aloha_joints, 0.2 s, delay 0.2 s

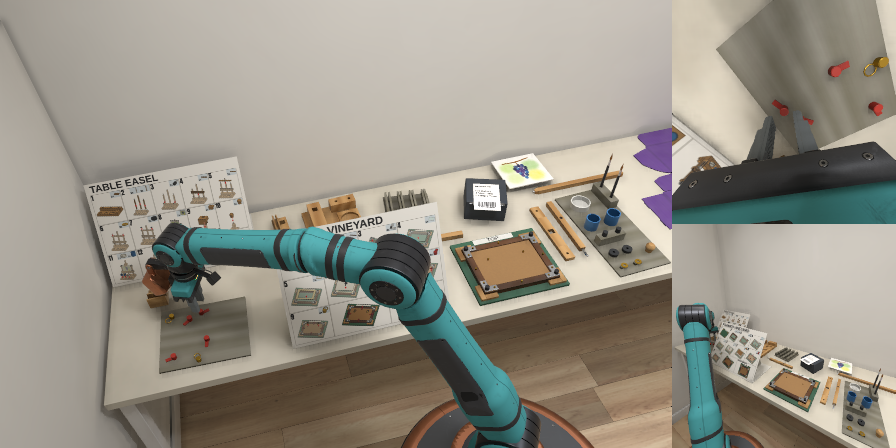R joints -58 25 80 0 75 -13, 508 705 833, 0 0 -100, -94 33 0, 26. Base. Camera -475 451 2008, 70 -10 -70, -20 -98 -6
[-1.006, 0.432, 1.403, -0.001, 1.300, -0.223, 0.24, 0.000, 0.000, 0.000]

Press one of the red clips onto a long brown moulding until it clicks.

[-1.007, 0.441, 1.435, -0.001, 1.259, -0.222, 0.24, 0.000, 0.000, 0.000]
